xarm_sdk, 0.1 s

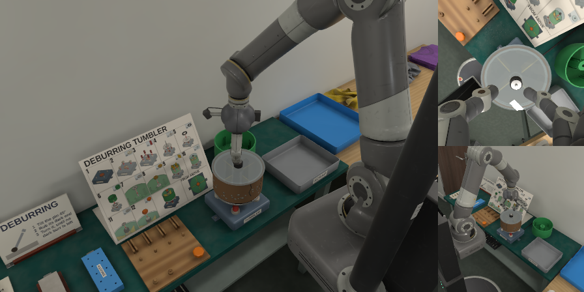R 485 99 1072, -1 1 -100, 82 -57 -1, 44, tips 0 -34 175, 30 125 157, 0 33 178, -30 125 157. Base. Camera -245 574 1812, 67 -38 -64, -49 -87 -1
arm.set_servo_cartesian([484.5, 99.1, 1071.8, -179.3, -0.2, 55.1])
arm.set_gripper_position(244)
arm.move_thumb(0.0, -34.3, 175.4)
arm.move_index(30.3, 124.7, 156.7)
arm.move_middle(0.0, 32.7, 177.8)
arm.move_ring(-30.3, 125.0, 156.7)
base.move(0.0, 0.0, 0.0)

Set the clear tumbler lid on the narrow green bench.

arm.set_servo_cartesian([491.6, 86.9, 1066.7, -179.8, 0.0, 53.6])
arm.set_gripper_position(246)
arm.move_thumb(0.0, -35.3, 175.3)
arm.move_index(30.3, 124.9, 157.3)
arm.move_middle(0.0, 32.2, 177.8)
arm.move_ring(-30.3, 124.7, 157.0)
